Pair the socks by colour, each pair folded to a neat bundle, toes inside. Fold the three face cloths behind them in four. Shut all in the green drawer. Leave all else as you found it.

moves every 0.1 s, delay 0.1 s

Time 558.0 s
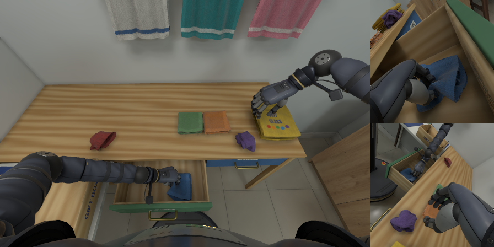C555 R577614341500600500401500486028t515525624i521568625m504569625r488568622l472571609e629558276 L487704301515599498405514474006t514466625i521444625m504446626r488452622l472450609e402604286 E500554

L497501499500501500500t501503499i500489500m500491498r499479501l498480501
L496500499t500516500i500485500m500480499r499474501l500477500
L496499499t500519501i499482500m500482500r501482499l501483499
L496499499t500516500i499484500m500483500r501490499l501491499
L496499499t500505499i500489499m500490499l501493499
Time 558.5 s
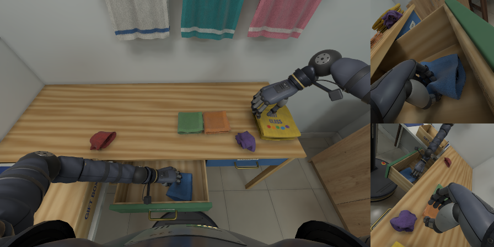C555 R577614341500600500401500486028t515525624i521568625m504569625r488568622l472571609e629558276 L485704301515599498404514475040t515481625i521426625m504426625r487426622l472426610e401603285 E500554

L496499499i500497500m500498500
L496499499t500498500i500503500m500503500
L496499499499500500500m500504501
L497499499i500503500
L497499499
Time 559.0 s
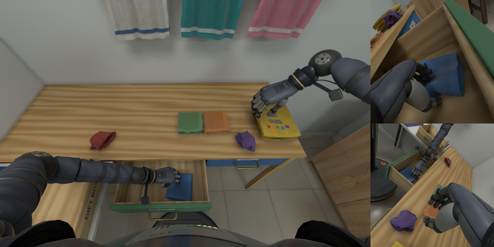C555 R577614341500600500401500486028t515525624i521568625m504569625r488568622l472571609e629558276 L483703300515599497404514475045t515483624i521423625m504423625r487423622l472421609e400602285 E500554

hold
L498499500
hold
L499500500
hold
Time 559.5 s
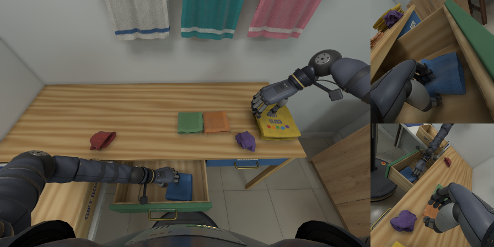C555 R577614341500600500401500486028t515525624i521568625m504569625r488568622l472571609e629558276 L482703300515599497404514474044t515483624i521423625m504424626r487423622l472421609e399601285 E500554

hold
hold
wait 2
L500489500501501500500t500503500i500498500m500497500r500497500l500498500
L501476500503502501500i500497500l500497500
L502464500504503501500
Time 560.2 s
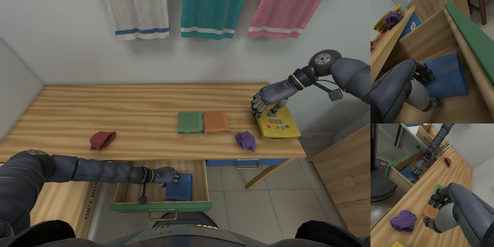C555 R577614341500600500401500486028t515525624i521568625m504569625r488568622l472571609e629558276 L482698300514599499404514476048t515484624i521422625m504421626r487421622l472419609e397598286 E500554

L502456500504503501500
L502452501503503501500
L503452501501503500500
L504452502500503500500
L504452503500503500500
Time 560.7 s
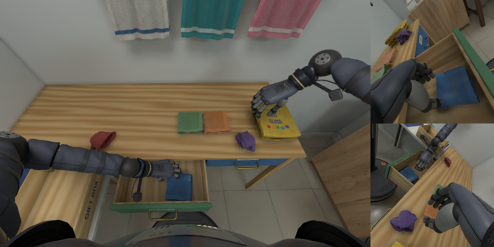C555 R577614341500600500401500486028t515525624i521568625m504569625r488568622l472571609e629558276 L484674301514599503403514482050t515485624i521421625m504421626r487421622l472418609e390581292 E500554

L504453506500504500500
L504456512499504500500
L505464524499504499500
L506473536500503499500
L506480544500503499500
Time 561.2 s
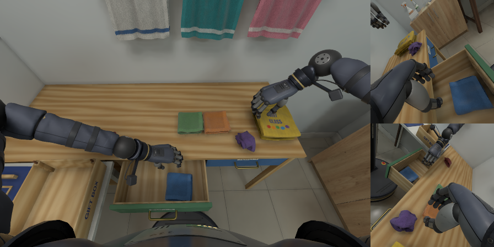C555 R577614341500600500401500486028t515525624i521568625m504569625r488568622l472571609e629558276 L486653311515599502402515488050t515485624i521421625m504421626r487421622l472418609e395558303 E500554

L505483546500503499500
L505486547501503499500
L506489547501503501500
L506494547502502503500e537482515
L506498547504501505500e530492511
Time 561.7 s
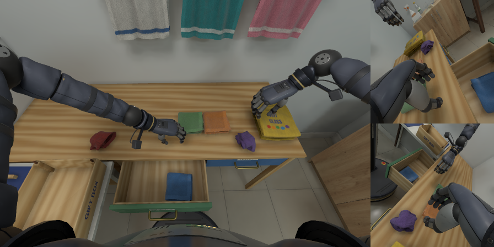C555 R577614341500600500401500486028t515525624i521568625m504569625r488568622l472571609e629558276 L489646336514599503401515494050t515485624i521421625m504421626r487421622l472418609e414540314 E500554

L505502547505501506500e526500509
L505502547506501507500e527504509
L506503543505501507500e526507508
L506503538505500506500e523507506
L504502530504500505500e518506504
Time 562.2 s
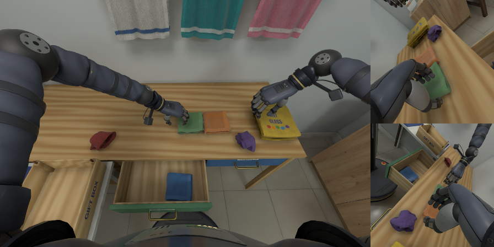C555 R577614341500600500401500486028t515525624i521568625m504569625r488568622l472571609e629558276 L492647359503599511400503496050t515485624i521421625m504421626r487421622l472418609e429542318 E500554

L502501521503500503500
L501500511
hold
hold
hold
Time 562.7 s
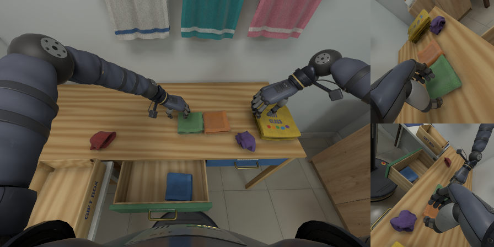C555 R577614341500600500401500486028t515525624i521568625m504569625r488568622l472571609e629558276 L493648365500599514400501496050t515485624i521421625m504421626r487421622l472418609e432544319 E500554

L501503501499500499500i500501500l500501500
L502507503498499497500
L503511505497498494500e491525500
L503513507497497493500e488532498
L502514507496497493500e490534497
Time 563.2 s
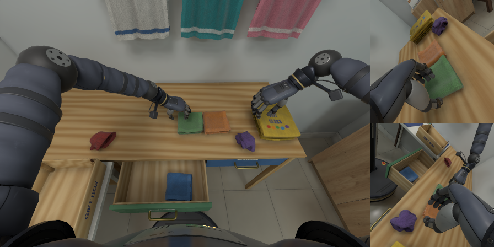C555 R577614341500600500401500486028t515525624i521568625m504569625r488568622l472571609e629558276 L494652367507599510400507493050t515486624i521421625m504421626r487421622l472419609e429553319 E500554

L503515507496498492500e495534496
L503515508496497492500e499534496
L504518506496497493500e503534495
L503518504497498495500
L501519502
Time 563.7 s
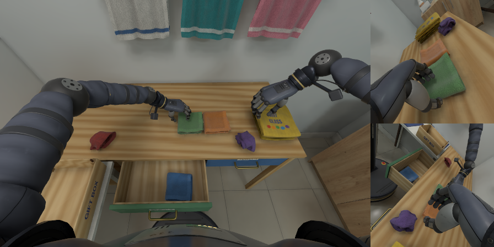C555 R577614341500600500401500486028t515525624i521568625m504569625r488568622l472571609e629558276 L496661370519598503403519488050t515486624i521421625m504421626r487421622l472419609e430570316 E500554

L500517500500500499500
L501511500e502515496
L500506500
hold
hold
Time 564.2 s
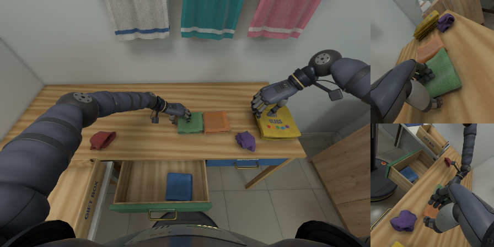C555 R577614341500600500401500486028t515525624i521568625m504569625r488568622l472571609e629558276 L496666370520598503403520488050t515486624i521421625m504421626r487421622l472419609e432577315 E500554

hold
L500501500
L500501500500499500500
L501501500
Lm500501500
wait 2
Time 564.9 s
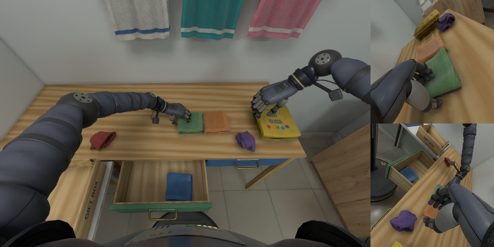C555 R577614341500600500401500486028t515525624i521568625m504569625r488568622l472571609e629558276 L497666371520598503403520487049t515486624i521422625m504421626r487421622l472419609e432577315 E500554

L500501500
L500502500i501499500
L500503500
L500503500m500500499
L501504500
L501504500
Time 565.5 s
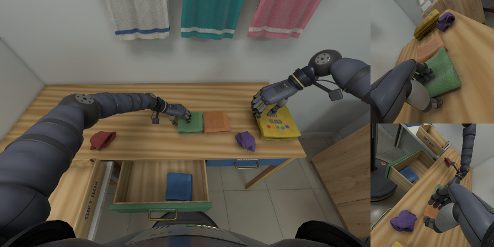C555 R577614341500600500401500486028t515525624i521568625m504569625r488568622l472571609e629558276 L497667371520598503403520487050t515486624i521421625m504421625r487421622l472419609e432578315 E500554

Lt500499500
Li500499501
L501505499m499500501
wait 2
Li500499500
Lt500499501
Lt500495500i500506499m500505500r500505500l500506500
L502504500t500495500
L504504500i500506500m500505500r500505500l500506500
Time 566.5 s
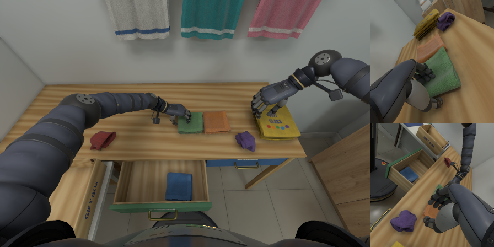C555 R577614341500600500401500486028t515525624i521568625m504569625r488568622l472571609e629558277 L497667371519598503403519487047t515485624i521424625m504423625r487423622l472422609e433578315 E500554

L504504500t500495500i500505500m500505500r500505500l500506500
L503504500i500505500m500505500r500505500l500506500
L503503500t500496500i500505500m500505500r500505500l500505500
L503503500t500496500i500505500m500505500r500505500l500505500
L503503500t500495500i500505500m500505500r500505500l500505500
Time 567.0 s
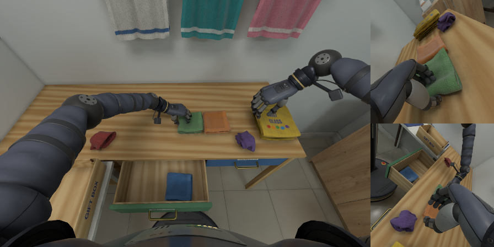C555 R577614341500600500401500486028t515525624i521568625m504569625r488568622l472571609e629558276 L499667371520598503403520487033t515479624i521431625m504431625r487431622l472431609e434579315 E500554

L503503500t500495500i500505500m500505500r500505500l500505500
L503504500t500495500i500505500m500504500r500505500l500505500
L503504499t500495500i500505500m500504500r500505500l500505500
L502503499t500494500i500505500m500504501r500505500l500505500
L502504500t500493500i500505500m500504501r500506500l501505500
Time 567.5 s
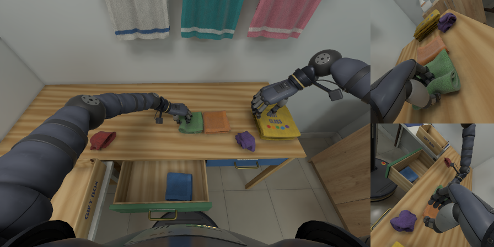C555 R577614341500600500401500486028t515525624i521568625m504569625r488568622l472571609e629558276 L501667371520598503403520487021t515474625i521439625m504438625r487438622l472439609e436579315 E500554

L503504500t500493499i500505500m500505500r500506500l501505500
L503504499t500491499i500506500m500505500r500506500l500505500
L503504499t501496499i500506500m500505500r500507499l500505500
Li500507499m500505500r501507499l500505500
L501504499i500501499m500506500r501507499l500505500
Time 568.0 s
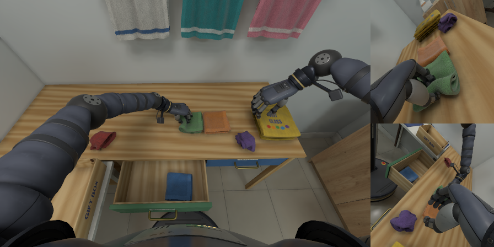C555 R577614341500600500401500486028t515525624i521568625m504569625r488568622l472571609e629558276 L502667372520598503403520487015t514474626i521445626m504444626r487446622l472447609e437579315 E500554

Lm500506500r500506499
Lt501492498i500501499m500502499l500501500
Lt502481496i499508498m500503498
Lt503471491i499514495m501506496
Lt504464486i499518492m501509495
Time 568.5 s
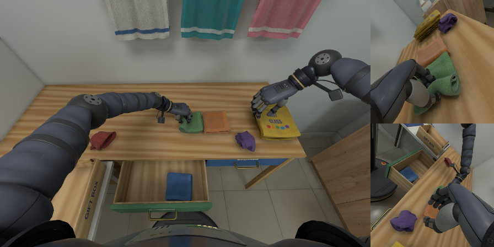C555 R577614341500600500401500486028t515525624i521568625m504569625r488568622l472571609e629558276 L502666372520598503403520487012t514473625i521446626m504446626r487451622l472451609e437579315 E500554

L499504499t505465486
Li497517493r502505498
Li493514494
Lm500509496
Lt504465486i493515493m500510496
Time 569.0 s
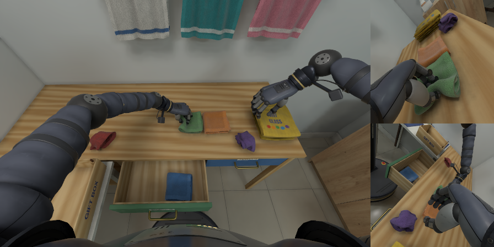C555 R577614341500600500401500486028t515525624i521568625m504569625r488568622l472571609e629558276 L502666372520598503403520487009t514471625i523448625m504447625r488452622l472451609e437578315 E500554

Li499518492
hold
Lm502510496
L500499500500500500500t506465486
L499493500
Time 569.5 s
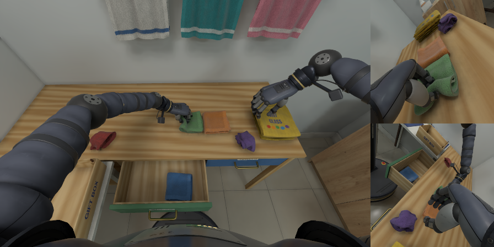C555 R577614341500600500401500486028t515525624i521568625m504569625r488568622l472571609e629558276 L503666372520598503403520487008t512471625i519447625m503447626r488452621l472451609e436578315 E500554

L498486499499500501500i500519492e490489503
L498474498t506465486e485479505
L497464498499500501500m501510495
L496459496t505464486i497518492
L496459494499500501500m501510495
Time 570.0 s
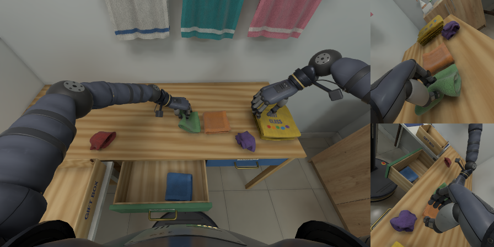C555 R577614341500600500401500486028t515525624i521568625m504569625r488568622l472571609e629558276 L501652370519598502403519487008t513471625i523448626m503448626r488452621l472451609e429565317 E500554

L495460492
L495462489499500501500i497519492m501511495
L496467481
L497473473500500501500t505463485m502511495
L498483465500500501500t506462485i496519491m503511495
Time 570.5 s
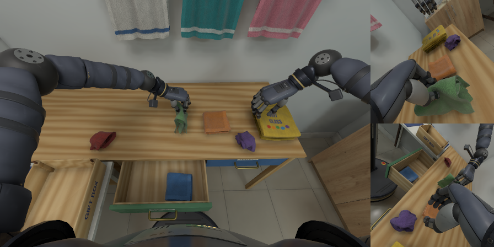C555 R577614341500600500401500486028t515525624i521568625m504569625r488568622l472571609e629558276 L499633362517598502402517487008t513471625i523449626m502449626r488453621l472451609e419546316 E500554

L500492461
L502497460499500501500
L502499460m500512494
L502499459
L501499459
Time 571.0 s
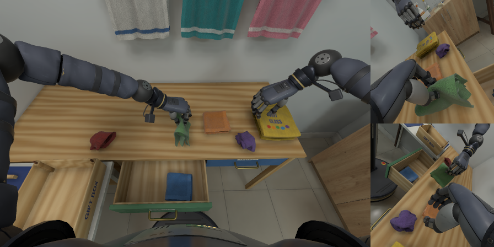C555 R577614341500600500401500486028t515525624i521568625m504569625r488568622l472571609e629558276 L499631341516599502402516487007t513471625i522449626m504448626r488452621l472451609e413537312 E500554

L501499459499499501500
L502499459
L504501460
L505503460
L506504460500500501500
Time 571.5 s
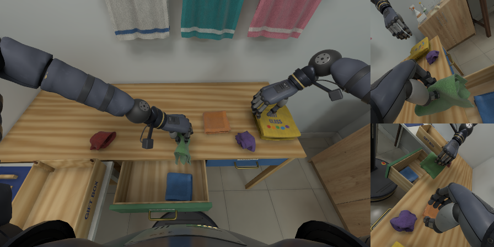C555 R577614341500600500401500486028t515525624i521568625m504569625r488568622l472571609e629558276 L501631319515599501402515486007t513471625i522449626m504448626r488452621l472451609e412532311 E500554

L506507460
L507513463499500501500
L507520468499500501500
L505529478
L503536488
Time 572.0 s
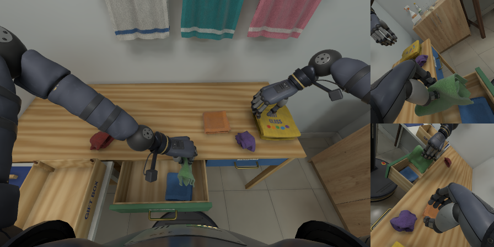C555 R577614341500600500401500486028t515525624i521568625m504569625r488568622l472571609e629558276 L504640302514599501402514486007t513471626i522449626m504449626r488453621l472451609e418540315 E500554

L502539496e506539505
L502539499
L501537501
L501533500
L501526500
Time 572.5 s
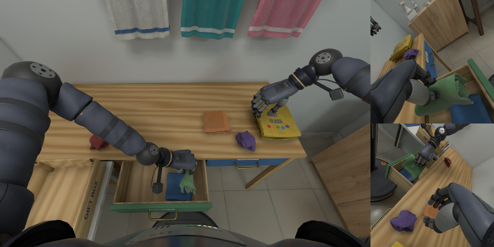C555 R577613341500600500401500486028t515525624i521568625m504569625r488568622l472571609e629558276 L505659300514599501402514486007t513471626i522449626m504449626r488453621l472451609e419560316 E500554

L500518500
L500509500
L500503500
hold
hold
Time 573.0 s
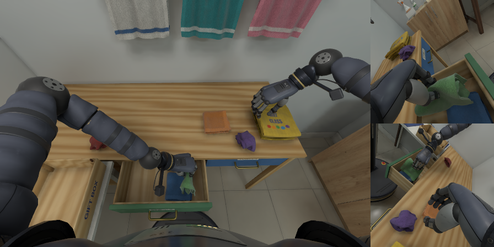C555 R577613341500600500401500486028t515525624i521568625m504569625r488568622l472571609e629558276 L505664301514599501402514486007t513471626i522449626m504449626r488453621l472451609e419565315 E500554

hold
hold
hold
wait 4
L503502500501500501500
L506504500
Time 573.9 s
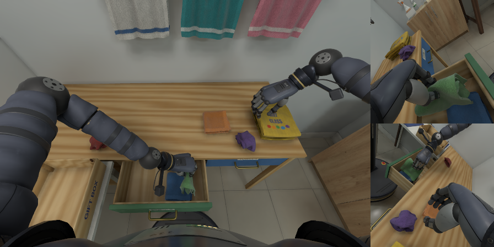C555 R577613341500600500401500486028t515525624i521568625m504569625r488568622l472571609e629558276 L506665301514599501402514486007t513471626i522449626m504449626r488453621l472451609e420565315 E500554

L509506499
L510509499
L508511499
L504513499501500500500
L499513499e501511497
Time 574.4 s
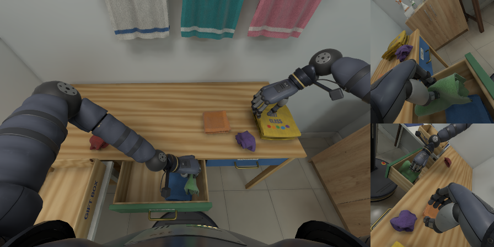C555 R577613341500600500401500486028t515525624i521568625m504569625r488568622l472571609e629558276 L509670300513599502402513486007t513471626i522449626m504449626r488453621l472451609e424570315 E500554

L494513500e496510496
L490510500
L487508499
L486507500
L486508499
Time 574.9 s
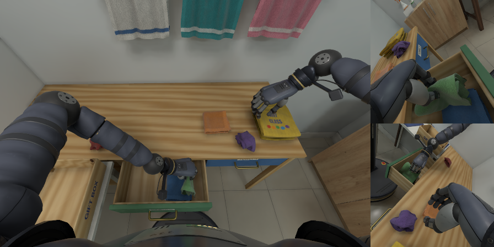C555 R577614341500600500401500486028t515525624i521568625m504569625r488568622l472571609e629558276 L504676300513599503402513486007t513471626i522449626m504449626r488453621l472451609e419575312 E500554

L488509499
L488510500
L489510500
L489510500
L490509500
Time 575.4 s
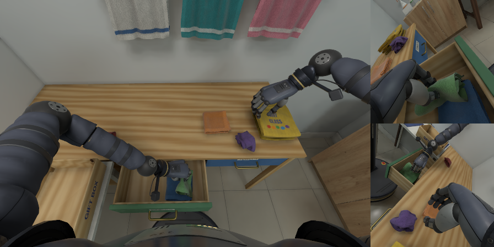C555 R577614341500600500401500486028t515525624i521568625m504569625r488568622l472571609e629558276 L498681300513599503402513486007t513471626i522449626m504449626r488453621l472451609e413580308 E500554

L491508500
L493507500
L495505500
L497502500
hold
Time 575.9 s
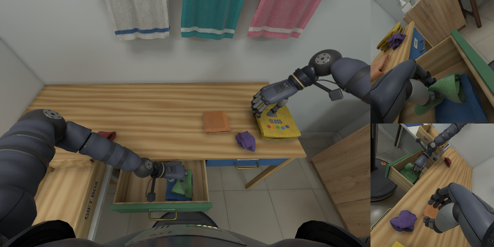C555 R577614341500600500401500486028t515525624i521568625m504569625r488568622l472571609e629558276 L495684300513599502402513486007t513471626i522449626m504449626r488453621l472451609e409582305 E500554

hold
L500500500
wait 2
L497501500
L494502499
L491503499
L489504500
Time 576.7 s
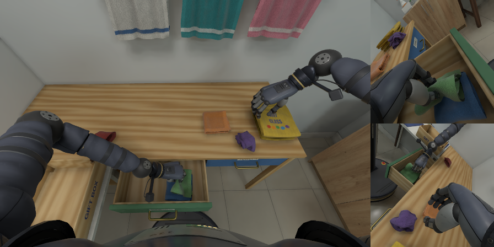C555 R577614341500600500401500486028t515525624i521568625m504569625r488568622l472571609e629558276 L493685300513599503402513486007t513471626i522449626m504449626r488453621l472451609e407583304 E500554

L489504500499500499500
L490505499
L490507500
L492509500
L493509500
